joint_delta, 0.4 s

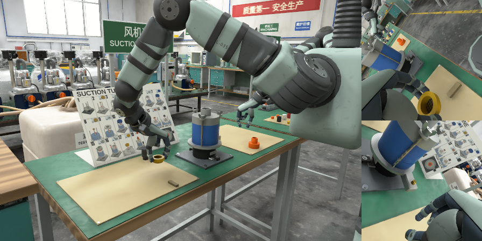R joints 131 49 34 131 29 19 -52, 440 -178 110, 0 -1 -100, 87 49 0, 9, tips 12 24 104, 13 55 105, 5 37 61, -8 34 56. L joints 133 32 -12 98 -28 -45 -105, 435 294 96, 0 0 -100, 4 100 0, 33, tips 13 -16 104, 20 -61 105, 5 -62 105, -8 -35 48. Torso joints 745. Base. Camera -165 769 416, 70 -67 -26, -69 -73 1

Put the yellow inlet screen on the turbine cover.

R469567453484451518395499t499500500i500499500m500500500r500500499 L556424594550522532619485t501484497i499507499m500508498r500500500 B500500500
